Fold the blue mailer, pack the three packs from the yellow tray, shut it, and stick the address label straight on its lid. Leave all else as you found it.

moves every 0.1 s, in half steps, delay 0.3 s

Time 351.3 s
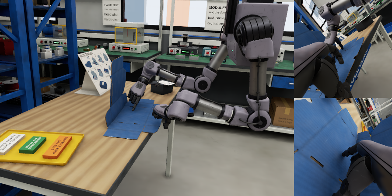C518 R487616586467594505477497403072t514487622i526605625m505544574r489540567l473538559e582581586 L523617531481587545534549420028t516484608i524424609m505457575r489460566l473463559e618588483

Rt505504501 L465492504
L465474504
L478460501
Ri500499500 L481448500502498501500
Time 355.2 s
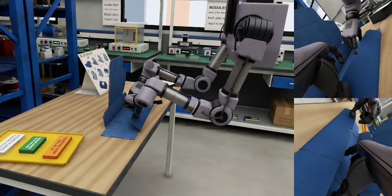C518 R487616586467594507476498403072t515489623i526607624m505544574r489540567l473538559e582581585 L489607537483590540536544418027t516483608i524424609m505457575r489460566l473463559e582587492

hold
hold
Ri500502499
hold
hold
hold
Rt504503501
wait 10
Lt496503501
hold
hold
hold
hold
Rt505503501
Ri500502499
hold
Lt496504501
hold
hold
Lt496504501
hold
hold
hold
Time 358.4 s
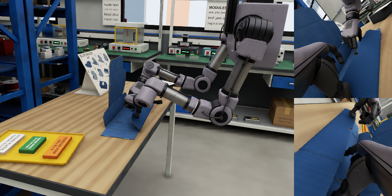C518 R487616586467594506476498403072t515488623i526607624m505544574r489540567l473538559e582581585 L489607537483590540536544418028t515483609i524424609m505457575r489460566l473463559e582587492

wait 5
L513500494503502502500
L542484488513502506500
L570474485519500507500
L588482483513500506500
L578492487508502502500t501500500
L546498493504502500500t503498499
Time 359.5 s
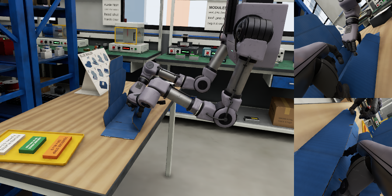C518 R486616586467594506476498403072t516488623i526607624m505544574r489540567l473538559e582581585 L494604536480587545534549420030t512486609i524424609m505457575r489460566l473463559e586588489

Lt503497499
Ri500503498
Rt504503500
Lt501499500
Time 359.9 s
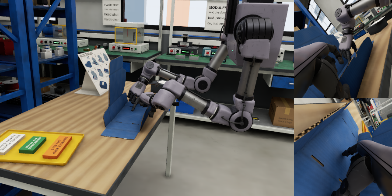C518 R486616586467594506476498403072t515488623i526606624m505544574r489540567l473538559e581581585 L506602534478584550533554423030t514486609i524424609m505457575r489460566l473463559e600590484

L506502499
hold
L506504499
hold
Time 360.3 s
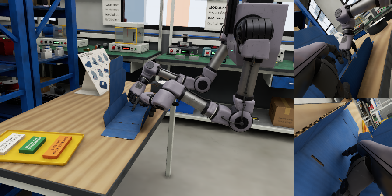C518 R487616586467594507476498403072t515488622i526607624m505544574r489540567l473538559e582581585 L506602534479584550533554423028t515484608i524424609m505457575r489460566l473463559e600590484

hold
hold
Rt503503501
Ri500502499
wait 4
Rt503504501
hold
hold
hold
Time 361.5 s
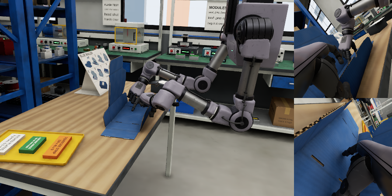C518 R487616586467594507476498403072t515488622i526607624m505544574r489540567l473538559e582581585 L506602534479584550533554423028t515483608i524424609m505457575r489460566l473463559e601590484

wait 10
L502500504
R509530496497502498500 L498502529500504500500
R508534495497504498500 L490502555500506500500
L473502552
R508534495t505504501 L460502532497502498500
Rt506504502 L451506515490500496500
L449512511487500494500
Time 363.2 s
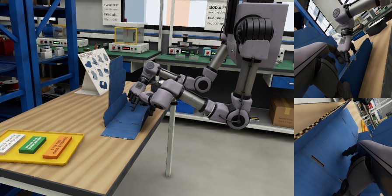C518 R487617586467594507474498403072t514488622i526607624m505544574r489540567l473538559e582581585 L505602540480584551531555422028t515483608i524424609m505457575r489460566l473463559e599589492

Rt507504501 L455518508487500494500t499499500
L466520505490500496500t498499500
L477520503492500498500
Rt507504501i500503498 L483518501
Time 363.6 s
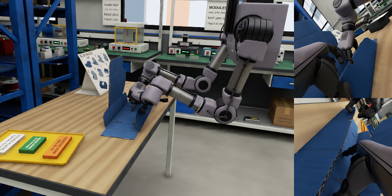C518 R487617585467594506474497403073t513487622i526606624m505544574r489540567l473538559e582581585 L495604546483587546532549419029t517484609i524424609m505457575r489460566l473463559e587587499

Rt507504501 Lt497499500
Rt507504501 Lt495499500
L502510501
Rt507504501 Lt494499501
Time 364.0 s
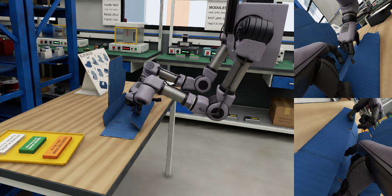C518 R486617586466594507474498404073t514487622i526607624m505544574r489540567l473538559e582581585 L489607546485590541533544416028t518484608i524424609m505457575r489460566l473463559e581585501

hold
Rt508504501 L500508500t494499501
Lt494499501
Lt493499501
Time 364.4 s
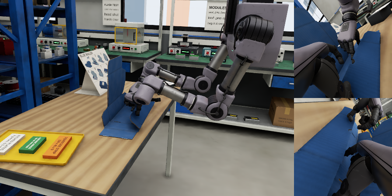C518 R486617585466594507474498404073t514487622i526606624m505544574r489540567l473538559e582581585 L488607546485590540533543416028t518484608i524424609m505457575r489460566l473463559e581585501

Ri501504498
hold
hold
hold
hold
